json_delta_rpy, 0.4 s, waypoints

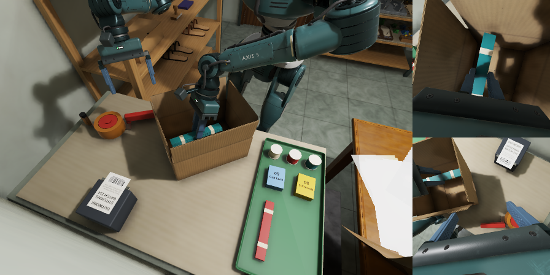R 628 -97 276, 18 36 -91, 90 -44 0, 110. L 566 106 165, 41 7 -91, -40 -89 -24, 27. Base. Camera 833 404 682, -42 -41 -81, -69 73 -1

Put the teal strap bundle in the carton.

{"right": {"position": {"x": 0.0, "y": -0.3, "z": -0.2}}, "left": {"position": {"x": 0.1, "y": 0.6, "z": -108.2}, "rotation": {"roll": 0.1, "pitch": 0.0, "yaw": -0.6}, "grip": 0.22}, "base": {"forward": -0.2, "left": 0.0, "turn_left": 0.0}}
